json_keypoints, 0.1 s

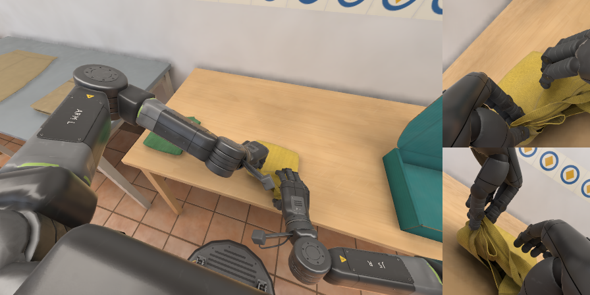R 355 -67 47, 56 21 -80, 80 9 59, 76, tips 15 1 124, 21 92 125, 4 92 125, -13 92 122, -28 92 108. L 390 11 70, 8 -10 -99, -91 41 -11, 2, tips 15 -33 125, 21 -50 125, 4 -50 125, -13 -47 122, -28 -49 109. Base. Head 18 51. Camera 86 24 567, 56 20 -80, 32 -95 -1
{"right": {"points": [287.7, -91.9, 143.2, 316.7, -71.6, 19.0, 393.5, -62.6, 75.2], "thumb": [15.2, 1.2, 124.1], "index": [21.0, 91.6, 125.2], "middle": [3.8, 92.0, 125.4], "ring": [-12.6, 91.8, 122.0], "little": [-27.6, 92.4, 108.1]}, "left": {"points": [380.5, 23.5, 188.7, 379.9, 15.4, 68.5, 399.7, 6.5, 71.0], "thumb": [15.0, -33.1, 124.8], "index": [21.2, -49.7, 125.5], "middle": [3.7, -50.2, 125.4], "ring": [-12.7, -46.8, 121.8], "little": [-27.8, -49.3, 109.3]}, "base": [0.0, 0.0, 0.000], "head": [0.322, 0.888]}

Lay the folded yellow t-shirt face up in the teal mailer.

{"right": {"points": [287.3, -86.2, 140.3, 316.3, -65.8, 16.1, 393.2, -56.8, 72.4], "thumb": [15.2, 0.7, 124.3], "index": [21.3, 92.5, 125.3], "middle": [3.6, 92.7, 125.2], "ring": [-12.5, 92.0, 122.0], "little": [-27.7, 93.8, 107.9]}, "left": {"points": [380.7, 23.4, 188.7, 380.9, 15.0, 68.5, 399.0, 6.8, 70.8], "thumb": [19.0, -67.4, 109.8], "index": [18.8, -30.3, 116.4], "middle": [4.9, -41.9, 120.7], "ring": [-12.7, -47.0, 121.8], "little": [-27.8, -49.5, 109.2]}}
